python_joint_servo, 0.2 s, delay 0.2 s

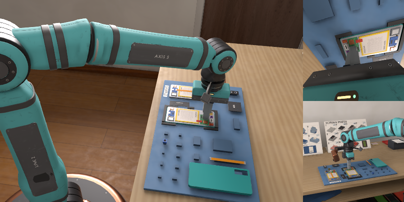R joints -28 -7 114 0 73 -60, 512 244 28, 0 0 -100, -100 3 0, 0. Camera 400 -477 666, -8 77 -64, 99 11 2
arm.servo_j([-0.496, -0.122, 1.982, -0.002, 1.280, -1.044])
arm.gripper.move(0.000)

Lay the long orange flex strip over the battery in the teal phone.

arm.servo_j([-0.496, -0.124, 1.970, -0.002, 1.295, -1.044])
